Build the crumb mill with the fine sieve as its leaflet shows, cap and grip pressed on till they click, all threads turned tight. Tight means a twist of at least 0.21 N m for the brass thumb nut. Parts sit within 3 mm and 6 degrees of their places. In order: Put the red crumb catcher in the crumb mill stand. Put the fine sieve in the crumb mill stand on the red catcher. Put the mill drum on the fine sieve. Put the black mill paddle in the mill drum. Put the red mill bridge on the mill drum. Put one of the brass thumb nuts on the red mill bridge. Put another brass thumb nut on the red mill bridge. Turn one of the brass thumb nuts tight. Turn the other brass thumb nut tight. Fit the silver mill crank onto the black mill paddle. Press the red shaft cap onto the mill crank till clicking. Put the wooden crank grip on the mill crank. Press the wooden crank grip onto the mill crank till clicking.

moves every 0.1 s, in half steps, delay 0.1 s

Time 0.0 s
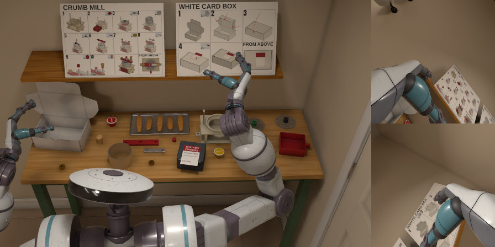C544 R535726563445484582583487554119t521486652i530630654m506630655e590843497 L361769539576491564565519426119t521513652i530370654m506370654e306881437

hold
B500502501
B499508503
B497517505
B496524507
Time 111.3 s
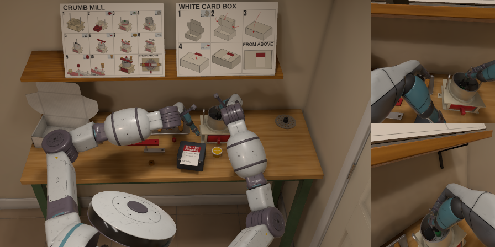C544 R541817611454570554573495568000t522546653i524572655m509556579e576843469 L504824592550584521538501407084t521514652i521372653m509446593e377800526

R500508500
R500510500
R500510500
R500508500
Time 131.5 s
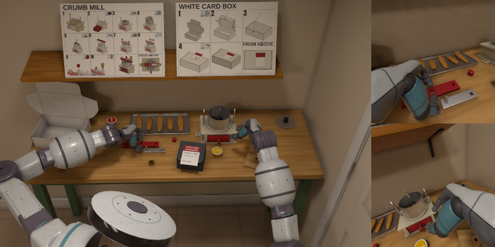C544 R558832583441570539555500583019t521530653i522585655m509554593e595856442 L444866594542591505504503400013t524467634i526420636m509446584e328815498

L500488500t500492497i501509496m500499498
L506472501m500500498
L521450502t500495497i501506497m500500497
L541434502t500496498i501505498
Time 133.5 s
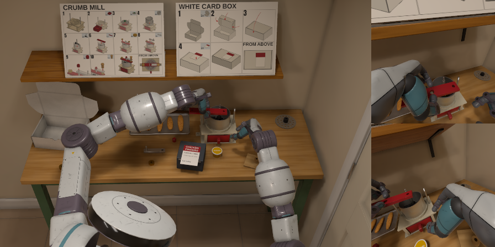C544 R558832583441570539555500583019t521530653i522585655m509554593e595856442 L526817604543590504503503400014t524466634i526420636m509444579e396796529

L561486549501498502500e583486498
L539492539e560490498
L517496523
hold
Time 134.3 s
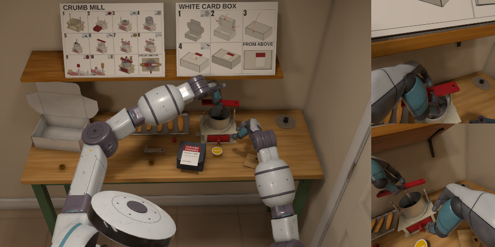C544 R558832583441570539555500583019t521530653i522585655m509554593e595855442 L537814614542590505504504400014t524466634i526420636m509444579e417792530

L500500500
hold
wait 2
L498502504498500497500
L498502507494500492500
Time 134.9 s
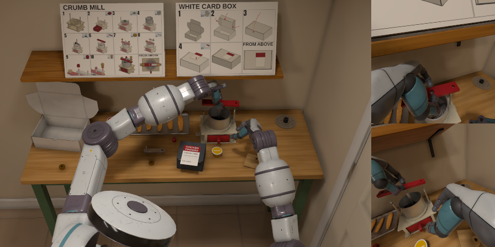C544 R558832583441570539555500583019t521530653i522585655m509554593e595855442 L538814614542590505504503400014t524466634i526420636m509444579e417792530

L496504508494498489500
L495504506496498491500
hold
hold
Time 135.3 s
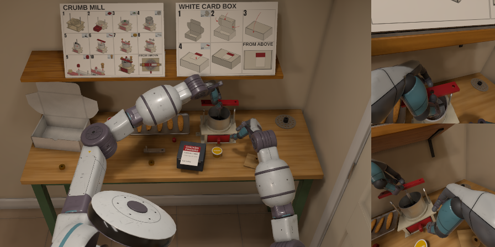C544 R558832583441570539555500583019t521530653i522585655m509554593e595855442 L537815615548588502505499400014t524466634i526420636m509444579e415795530

hold
hold
L500500500
L500504500
L500508500
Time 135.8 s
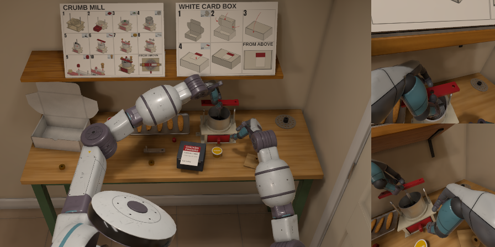C544 R558832583441570539555500583019t521530653i522585655m509554593e595855442 L537815615548588502505499400014t524466634i526420636m509444579e415795530

L500510500
L500512500
L500512500
L500510500
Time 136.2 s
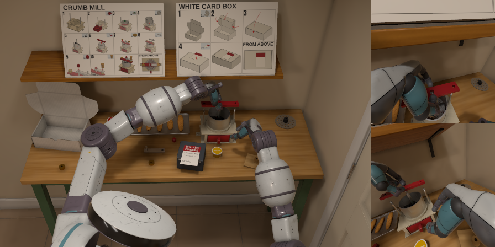C544 R558832583441570539555500583019t521530653i522585655m509554593e595855442 L537817615548588502505499400014t524466634i526420636m509444579e415796530

L500510500499500498500
L500512500
L500512500
L500510500
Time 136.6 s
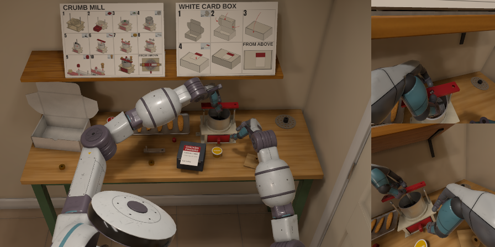C544 R558832583441570539555500583019t521530653i522585655m509554593e595855442 L537819615549587501505499400014t524466634i526420636m509444579e415798530

L500510500
L500510500
L500510500
L500510500
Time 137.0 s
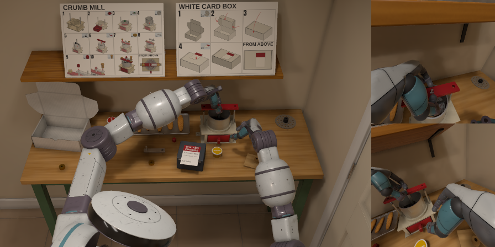C544 R558832583441570539555500583019t521530653i522585655m509554593e595855442 L537822615549587501505499400014t524466634i526420636m509444579e414799530

L500510500
L500510500
L500510500
L500512500
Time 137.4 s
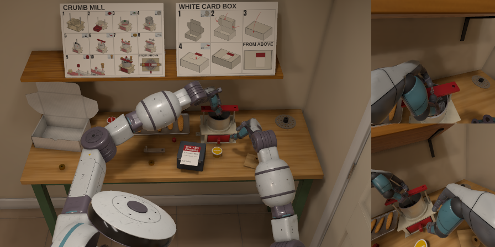C544 R558832583441570539555500583019t521530653i522585655m509554593e595855442 L537824615549587501505499400014t524466634i526420636m509444579e414800530

L500512500e494502499
L500510500e494500499
L499508498e494502499
L499510498e494504499
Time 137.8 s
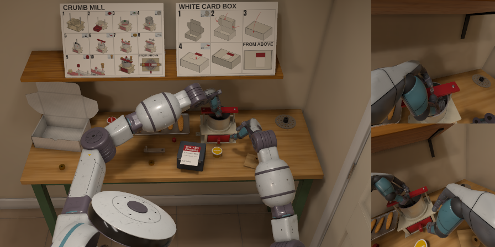C544 R558832583441570539555500583019t521530653i522585655m509554593e595856442 L537826615549587502505499400014t524466634i526420636m509444579e414801530

L498512501
L500512500
L500510500
L500508500
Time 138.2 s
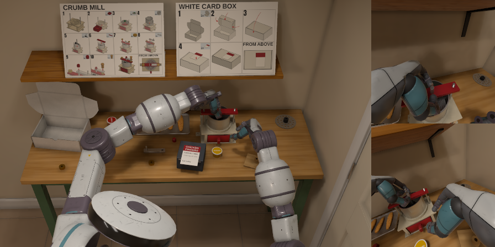C544 R558832583441570539555500583019t521530653i522585655m509554593e595856442 L537829615549587501505499400014t524466634i526420636m509444579e413802530

L500500500
hold
hold
hold
hold
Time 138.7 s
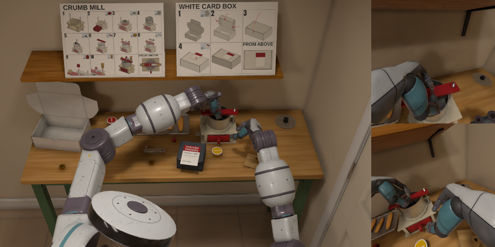C544 R558832583441570539555500583019t521530653i522585655m509554593e595856442 L537829615549587501505499400014t524466634i526420636m509444579e413802530

hold
Lt501492497i501509496
Lt500497499i500504499
Lt500501500i500499500
hold
Lt500501500
Lt500502500i500498500
Lt500503500i500497500
Lt500506500i499493500m500501503
Lt500507500i498491500m500502508
Lt500504500m500502509
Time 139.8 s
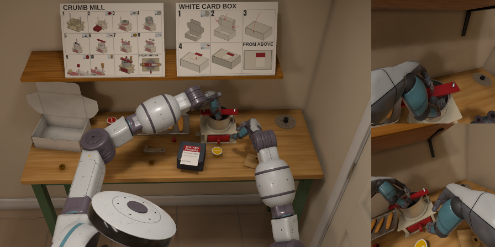C544 R558832583441570539555500583019t521530653i522585655m509554593e595856442 L537830615549587501505499400022t524471634i526415636m509444580e413802530

Lm500501509
Lm500500506
Lm500500504
hold
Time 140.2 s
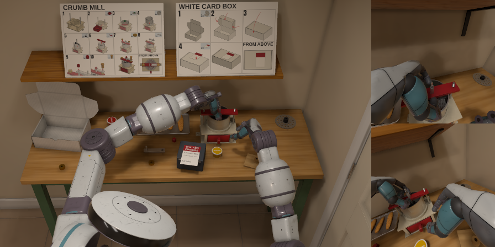C544 R558832583441570539555500583019t521530653i522585655m509554593e595856442 L537830615549587501505499400026t524474634i525409636m509446591e413802530

Lm500500501
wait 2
Ri500501501
Rt500493502i499510502
Rt500478503i499521502
Rt501468501i499535499
Rt501467498i500534496
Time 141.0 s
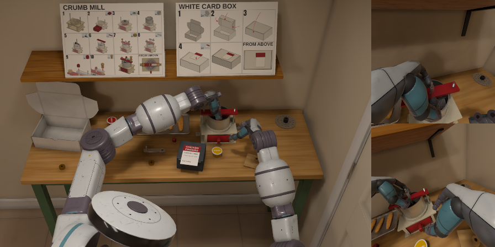C544 R558832583441570539555500583039t521517655i521600657m509554593e595856442 L537829615549587501505499400026t524474634i525409636m509446592e413802530

Rt500475496
Rt500485497
Ri500503499
hold
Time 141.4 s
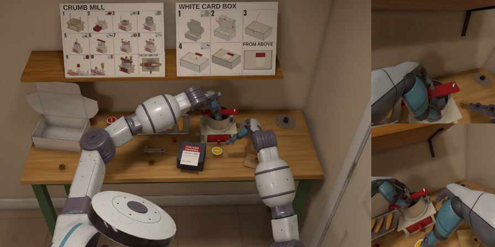C544 R558832583441570539555500583084t521487652i522629653m509554593e595856442 L537829615549587501505499400026t524474634i525409636m509446592e413802530

hold
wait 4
R481500494t500502501i500492502 L493482500
R460500487500502500500t500505501i500488502 L484464499
R435500479500502497500t500508502i500486502 L476456495502500499500
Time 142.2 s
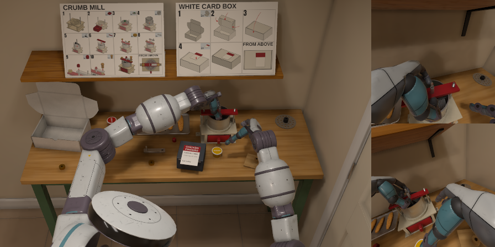C544 R557832582441570539555500583085t521486652i522628653m509554593e595856442 L537828615549587501505499400026t524474634i525409636m509446592e413802530

R415500473500502497500t500510501i500488500 L470464490502498499500
R405502473499504498500t500512501i500489500 L451474481503494498500
R404506474499504498500i500489499 L428484474502490496500e418496496
R399504475500502497500t500506499i500489493 L410496469502486493500e398504491
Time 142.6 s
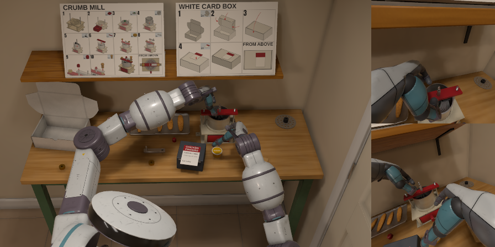C544 R540832577443571541557499582064t521498654i522611655m509554593e591860444 L530820612550587504508501400026t524474634i525409636m509446592e405800530

R399502475499502496500t500507499i501489487 L402504468502484493500e395512486
R401502477t500509499i503490483 L401512467502484493500e393516480
R402506478499502498500t500509498i503491487 L402516465500484493500e398518476
R403508480499502498500t501510492i502497493e459508533 L401518467500484493500e401518471
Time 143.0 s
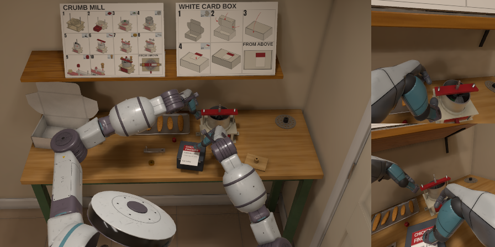C544 R518833572445572542559498581047t522507653i523595642m509554593e584864449 L509820606553584513519503402026t524474634i525409636m509446592e382802527

R402510478498502497500t502511484i500497498e456508535 L401518467500484493500e403518467
R402514478499504496500t502511482e452510533 L401518467500484493500e408516463
R402518478t501509487e448514531 L401520467501484494500e410516459
R409524481499502498500t499501502i500497499m500500499e447516526 L403518467502484493500e412514455
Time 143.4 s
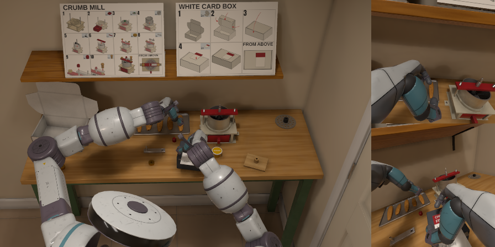C544 R497836567447573544561497579030t524521639i525590635m509554593e575866456 L488824599556580521532502405026t524474634i525409636m509446592e361806520

R417528482499502498500t500498502i500500499m500501500e451518521 L403520467502484493500e414512451
R435526486t500501498i500501500e461516514 L403520467500484493500e416510447
R457520489t500502498i500498500m500500499e473512507 L403520467500484493500e418508443
R480512493t501506499i501494499m500500496e488506504 L403518467501484494500e420506439
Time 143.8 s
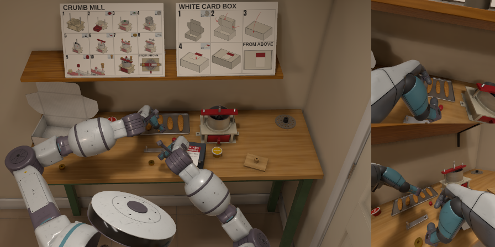C544 R479841564449574544562496578028t524523637i525589634m509555593e564870460 L467827591558576530543502410026t524474634i525409636m509446592e342808510

R493506498500500500500t500499498i500501500m500499500 L403518467501484494500e424502437
R500500500t500498499i500502500 L406518467501484494500
Rt500500498i499504501m500500503 L411518471501486494500
L431514477501488494500
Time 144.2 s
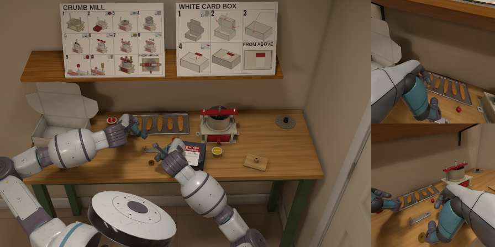C544 R476843563449574544562496578025t524526634i525588635m509554592e563871461 L446831584557573538554501416026t524474634i525409636m509446592e325809496

L453510483500492497500
L477506492499496498500
hold
hold
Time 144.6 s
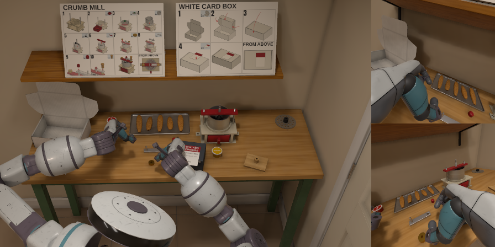C544 R476843563449574544562496578024t524527633i525589635m509554593e563871461 L434833581557571542560500420026t524474634i525409636m509446592e317810487

hold
hold
hold
hold
R486510498500502500500 L500500500
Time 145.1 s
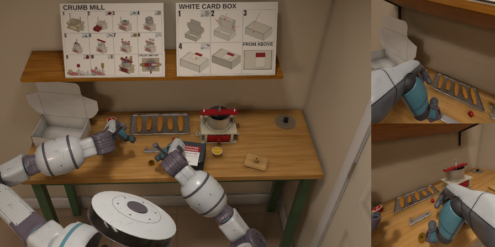C544 R476843563449574544562496578024t524527633i525589635m509554593e563871461 L434833581557571542560500420026t524474634i525409636m509446592e317810487

R471522494
R457538492499502498500
R448550494
R452558498e471526494
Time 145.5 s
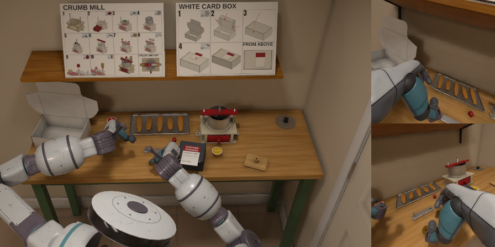C544 R469849562450574545563496577024t524527633i525589635m509554593e559874461 L434833581557571542560500420026t524474634i525409636m509446592e317810487

R462560506e478524491
R476550511e484518492
R481538511e487514492
R487528510e489510496
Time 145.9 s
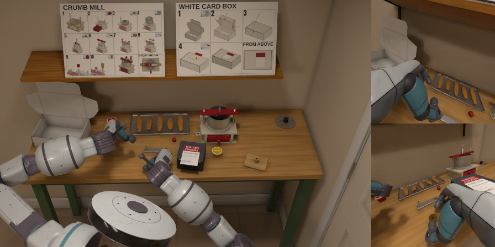C544 R462860563450574545564496577024t524527633i525589635m509554593e553879459 L434833581557571542560500420026t524474634i525409636m509446592e317810487

R492520509e493506498
R496510505e496504498
Re499502498
hold
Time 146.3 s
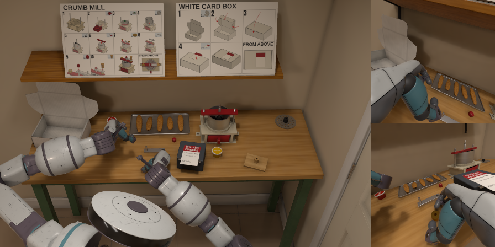C544 R460864565450574544563496577024t524527633i525589635m509554593e552880459 L434833581557571542560500420026t524474634i525409636m509446592e317809487

R500500500500502500500
hold
hold
hold
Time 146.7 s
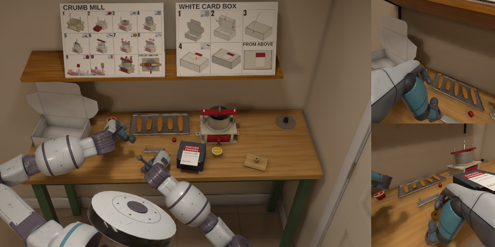C544 R460864565450574545564496577024t524527633i525589635m509554593e551880459 L434833581557571542560500420026t524474634i525409636m509446592e317810487

R500502500
R500506500
R500508500
R500506500
R500506500
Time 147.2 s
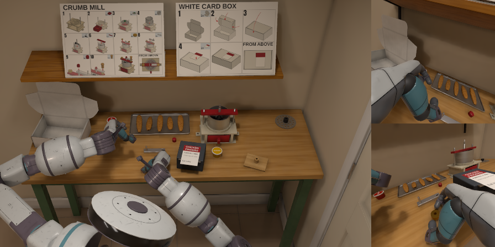C544 R460865565450574545564496577024t524527633i525589635m509554593e551881458 L434833581557571542560500420026t524474634i525409636m509446592e317810487

R500508500t500499500
R500500500t499499500
hold
hold
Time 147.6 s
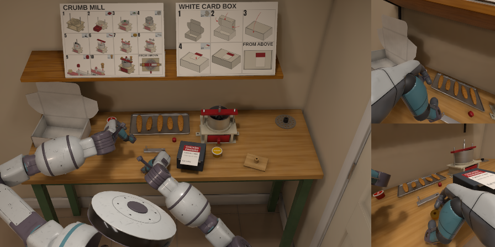C544 R460865564450574545564497577025t525527633i525589635m509554593e551881458 L434833581557571542560500420026t524474634i525409636m509446592e317810487

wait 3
Rt499502500i500498500
Rt500505500i501495500
hold
Ri501495500
Rt500502500i501495500
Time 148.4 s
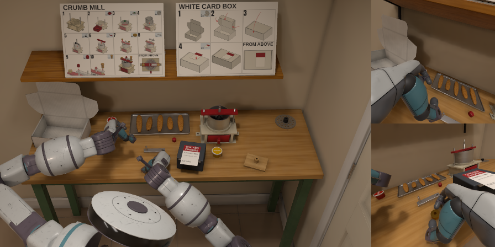C544 R460865564450574545564497577019t524530633i526585635m509554593e551881458 L434833581557571542560500420026t524474634i525409636m509446592e317810487

Ri500495500
Rt499502500i500495500
Rt499503500i500495500
Rt500504500i501495500
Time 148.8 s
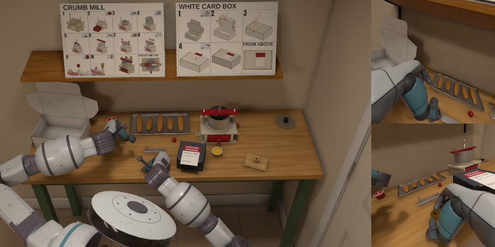C544 R460865565450574545564496577014t525532633i526580635m509554593e551881458 L434833581557571542560500420026t524474634i525409636m509446592e317810487

Rt500499500i500499500
Rt500502499i500497498m500500498
Rt500504498i500496497m500499496
Rt500503499i500498499
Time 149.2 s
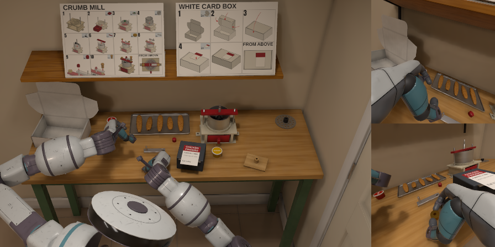C544 R460865565450574545564496577013t524533633i526578635m509554593e551881458 L434833581557571542560500420026t524474634i525409636m509446592e317810487

Rt500504499i501497499m500500496
Rt500503499m500500496
Ri501496499m500500496
Rm500500496
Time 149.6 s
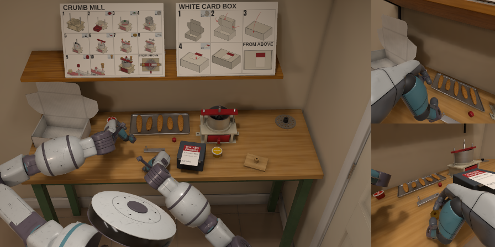C544 R460865565450574545564496577010t525535633i527578635m509554588e551881458 L434833581557571542560500420026t524474634i525409636m509446592e317810487

R501496502
R501482502m500500496
R504464502
R514444509e507472522
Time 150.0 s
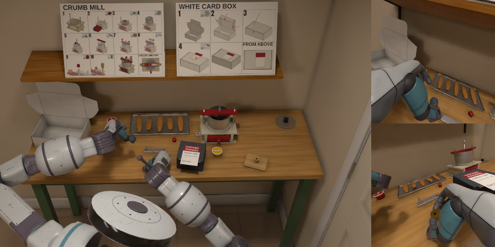C544 R460864565450574545564496577010t525535633i527578635m509554583e551881459 L434833581557571542560500420026t524474634i525409636m509446592e317810487

R531430519m500501498e517460527
R556428528e527456523
R573434535e536458515
R583442538m500501499e543460508
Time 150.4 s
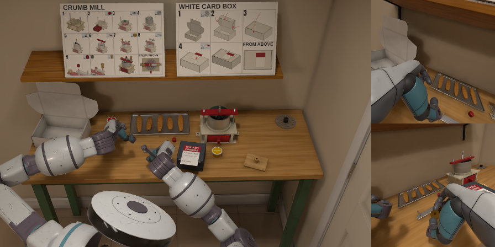C544 R467850568451574545564496577011t525535633i527578635m509555580e554873464 L434833581557571542560500420026t524474634i525409636m509446592e317810487

R587448537500500500500e544464502
R591454539e545466497
R593460538e544468495
R596462539e542468493
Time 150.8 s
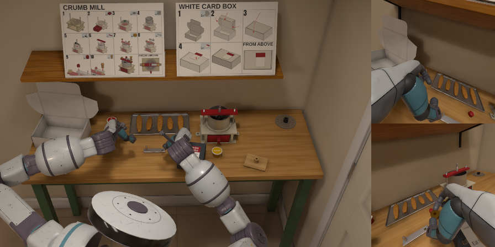C544 R486838577451575545564497577011t525535633i527578635m509556579e564865464 L434833581557571542560500420026t524474634i525409636m509446592e317810487

R596466539e540470493
R594464540e536468495
R596466539e534468495
R595464541e530468497
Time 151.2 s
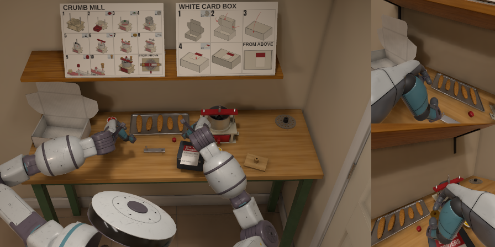C544 R507831585451575545564497577011t525535633i527578635m509556579e572858463 L434833581557571542560500420026t524474634i525409636m509446592e317810487

R595468541i500495498e528468497
R595472544e524468499
R594474547t500504499e520466503
R594480553t500505498i501494498m500500499e514466505
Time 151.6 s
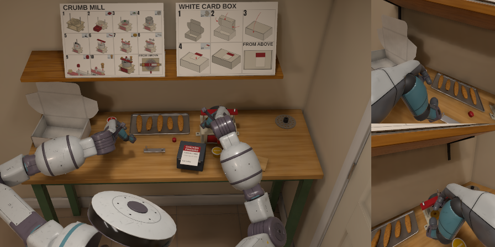C544 R528823595450575544564497577011t525535633i526578635m509556579e578850463 L434833581557571542560500420026t524474634i525409636m509446592e317810487

R589488556t500506498i501493497e507466510
R585496561t501507497i502492497e499466516
R577502560e493470518
R556504548i501492497e492476516
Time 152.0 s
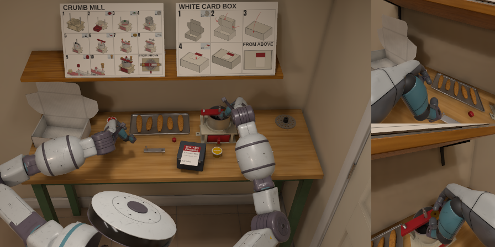C544 R548821607450575544564497577011t524535633i526577635m509556579e580842466 L434833581557571542560500420026t524474634i525409636m509446592e317809487

R535506531e496486511
R516504515
Ri501493497
Rt500504498i501495498
